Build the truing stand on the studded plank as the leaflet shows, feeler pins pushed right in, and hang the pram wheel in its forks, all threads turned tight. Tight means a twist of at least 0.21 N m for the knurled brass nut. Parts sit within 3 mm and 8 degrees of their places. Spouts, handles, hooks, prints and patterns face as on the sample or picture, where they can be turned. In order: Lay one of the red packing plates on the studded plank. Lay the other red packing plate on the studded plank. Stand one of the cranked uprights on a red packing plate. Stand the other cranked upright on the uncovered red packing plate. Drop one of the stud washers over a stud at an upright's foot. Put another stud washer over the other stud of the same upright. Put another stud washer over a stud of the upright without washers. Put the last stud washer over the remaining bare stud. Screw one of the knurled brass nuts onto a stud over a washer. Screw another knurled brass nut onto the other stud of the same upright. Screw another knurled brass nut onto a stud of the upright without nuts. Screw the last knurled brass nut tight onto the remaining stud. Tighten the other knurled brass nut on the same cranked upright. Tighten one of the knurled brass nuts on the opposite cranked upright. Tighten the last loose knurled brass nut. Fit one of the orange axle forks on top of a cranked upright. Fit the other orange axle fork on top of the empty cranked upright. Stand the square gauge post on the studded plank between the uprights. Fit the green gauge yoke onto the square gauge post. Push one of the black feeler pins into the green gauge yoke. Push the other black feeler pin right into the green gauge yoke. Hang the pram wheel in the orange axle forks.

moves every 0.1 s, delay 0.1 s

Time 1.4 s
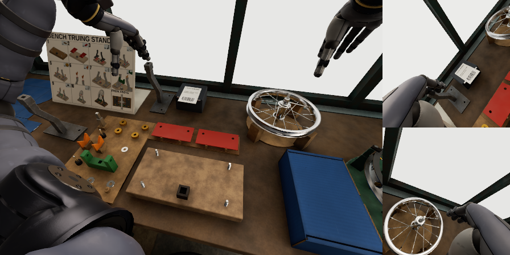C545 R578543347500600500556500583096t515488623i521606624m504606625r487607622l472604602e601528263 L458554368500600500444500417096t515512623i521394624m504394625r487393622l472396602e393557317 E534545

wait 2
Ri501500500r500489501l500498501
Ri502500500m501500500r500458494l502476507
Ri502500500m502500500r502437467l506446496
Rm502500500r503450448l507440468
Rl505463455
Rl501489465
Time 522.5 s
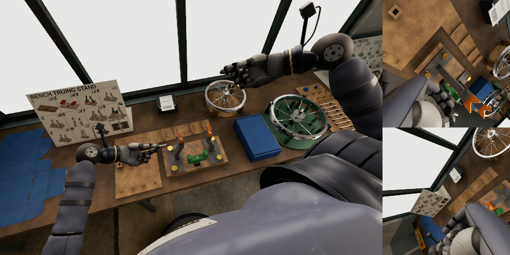C557 R527575343401501483491581558008t515530624i515563626m506543574r490540566l478539560e618590280 L468649324598500521503401484009t515467624i523443625m506442626r489457556l478458551e423627228 E473557

R519549485488498498500 L515549496474500495500e498493523
R510554490488498498500 L517550497476500495500e510495526
R504555494488498497500 L521549497478499495500i499508497m499513493
R499555496489499497500 L525539499484500497500
R496555497489499497500 L527524501490500499500
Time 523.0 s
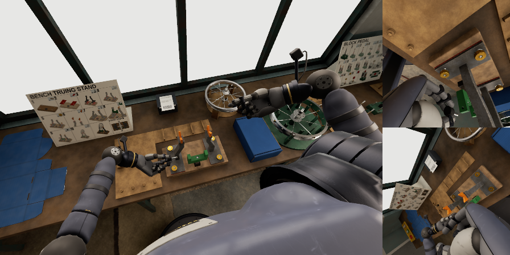C557 R534601336402501479493592539008t515530624i515563626m506543574r490540566l478539560e616597265 L478675322598499522493404528009t515467624i524443625m506442625r489457556l478458551e426624240 E473557

R494555498490499497500 L521510503495500500500
R494554499490499497500
R494554498490499497500 L501501500
R494554498490499498500
R494554499491499498500
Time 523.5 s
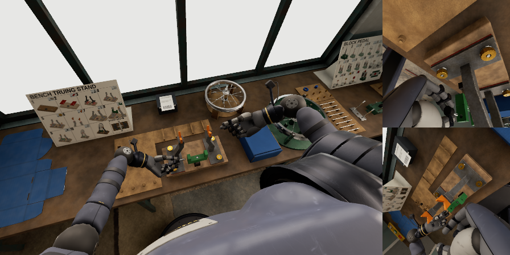C557 R531630335403501477496598521008t515530624i515563626m506543574r490540566l478539560e613601266 L484679323598500521493406534009t515467624i524444625m506442625r489457556l478458551e433623246 E473557

R494554499491499497500
R494554499492499497500
R495554499493499498500
R495554498493499498500
R494554498494500498500
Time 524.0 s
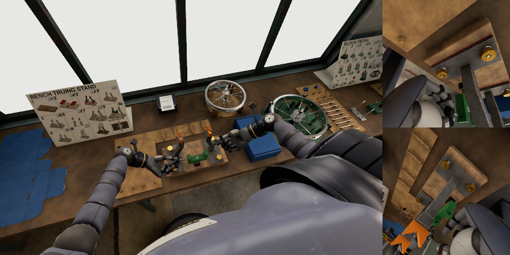C557 R528659335403499475498600506008t515530624i515563626m506543574r490540566l478539560e605610272 L484679323598500521493406534009t515467624i524444625m506442625r489457556l478458551e432623246 E473557

R494548499496500498500
R496540499497500498500
R498526499
R499511499
hold
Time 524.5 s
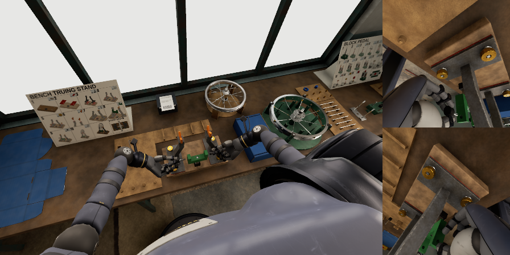C557 R526680334403500474500600500008t515530624i515563626m506543574r490540566l478539560e594617277 L484679323598500521493406534009t515467624i524444625m506442625r489457556l478458551e433623246 E473557

R500499500500500500500 L500499500
hold
Rt500501500i500498500
R499500500t500505500i501494500 L501500501500500501500t501474489i498510496m499516491
Rt500505500i501494500 L503499501500499502500t502472488i497511495m499517490
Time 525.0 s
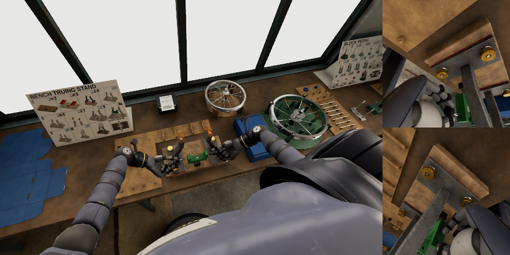C557 R526680334403500474500600500007t515531624i515562626m506543574r490540566l478539560e594617277 L484679323598500521493406534009t515467624i524444625m506442625r489457556l478458551e433623246 E473557

R498499499t500505500i501493500 L505497501499499502500i497511496
R498499499t500505500i500494500 L505498501499499502500
R498500499t500505500i501494499 L505498502500499502500
R497500499t500505500 L504499501
R497500499t500505500 L503499500
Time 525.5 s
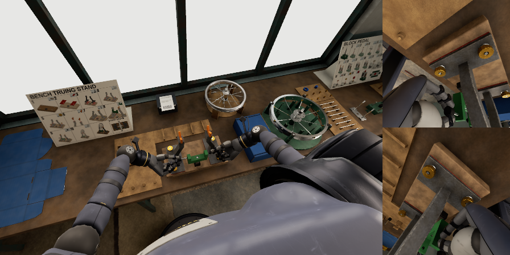C557 R525680334403500474500600500000t515539625i517552626m506543574r490540566l478539560e593618277 L487678324597504523496406534009t514467624i524444625m509441625r489457556l478458551e433623246 E473557

R497500498t501508497i501491497m500500499l500500499
R497499498t502518492i503480492m500500497r500500497l501500497 L501500499
R496499498t501509496i502489496 L500501499
Rt501503499i501496499m500500497r500500497l501501497 L500501500t504471488i498510496m496519490
Rt500502499m500500497r500500497l501500497 L500501501
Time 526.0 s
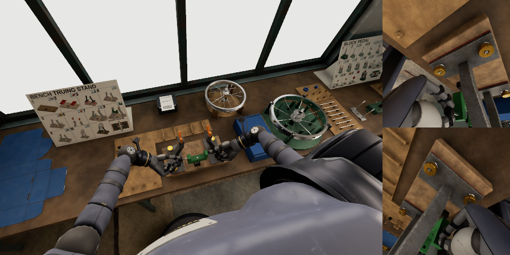C557 R523679333403500474500600500000t515541624i518550625m506544571r490540563l479539557e593618277 L487679324597504523496406534009t514467624i524444625m509441625r489457556l478458551e433624245 E473557

R500500500m500500497l500501498
Rm500500497r500501498 L500500501t501476489
Ri500497499m500500499 L501499501t501476489i497513495m505515493
L501498501
hold
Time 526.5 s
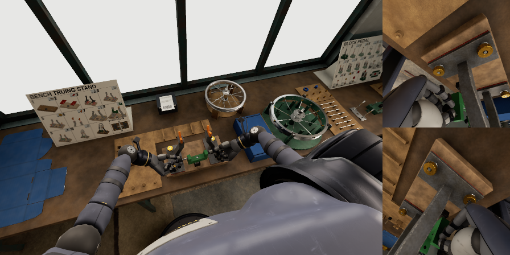C557 R523679333403500474500600500000t514539624i517550625m506544568r490541560l479540555e593618276 L487679324597504523496406534002t519459622i525444625m501442626r489457556l478458551e434623246 E473557

R499500500 L501499499
L502500500
R498500499 L504501500
L505500501
R498500499t502509496i502492496m500500501r499500501 L506500501
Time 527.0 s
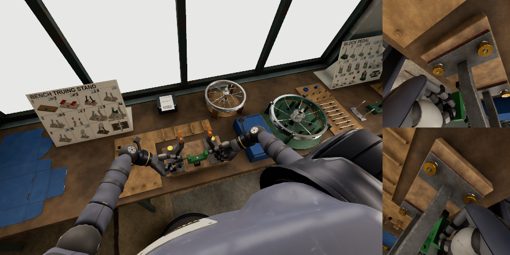C557 R523679333403500475500600500000t514539624i517550625m506544568r490541560l479540555e593618276 L488678324597504523496406534002t520459622i525443625m502441626r489457556l478458551e434623246 E473557

Rt503520491i504481491m500501500r499501500 L506500502
Rt504528487i505475486m500501498r500501498l500501499
Rt503522490i504482490m500500497l500501498
Rt503513495i503491496m500500497r500501497
Rt503506498i502497499m500500497l500501498
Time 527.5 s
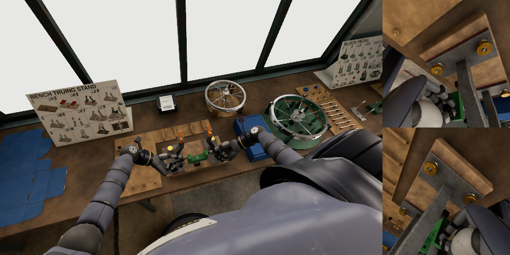C557 R523679333403500475500600500000t512541623i517548624m506544566r490542559l478541553e593618276 L489679325597504523496406534002t520459622i525443625m502441626r489457556l478458551e435623246 E473557

Rt504517494i503485493r500501498l500501498 L503498500t498481491i496513495
Rt504527487i502474485 L503497501t498483492i496512495m503515493
Rt505529486i505472484m500501499 L505497502t498484493i496511495m503514493
L508498503t498485493
L511499503t498486494i496510496
